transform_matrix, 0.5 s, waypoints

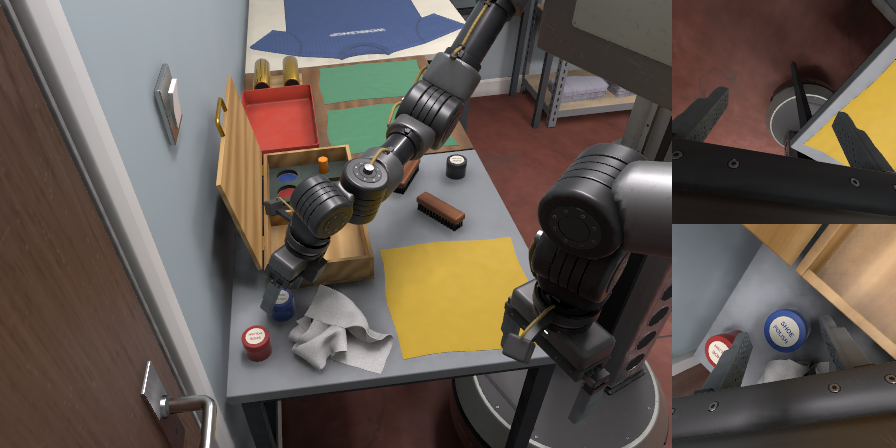R 688 -121 852, 36 -19 -91, -83 -51 -22, 72. L 479 260 950, 0 0 -100, 0 -100 0, 110. Camera 852 500 1553, -31 -69 -66, -89 46 -6
right matrix: 0.428 -0.830 0.357 0.688 -0.836 -0.514 -0.193 -0.121 0.344 -0.215 -0.914 0.852; gripper: 0.072
left matrix: 1.000 0.000 -0.001 0.479 0.000 -1.000 0.000 0.260 -0.001 0.000 -1.000 0.950; gripper: 0.110

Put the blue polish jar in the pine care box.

right matrix: 0.476 -0.855 0.206 0.692 -0.840 -0.511 -0.184 -0.124 0.263 -0.086 -0.961 0.835
left matrix: 1.000 0.001 -0.001 0.479 0.001 -1.000 0.000 0.259 -0.001 0.000 -1.000 0.950
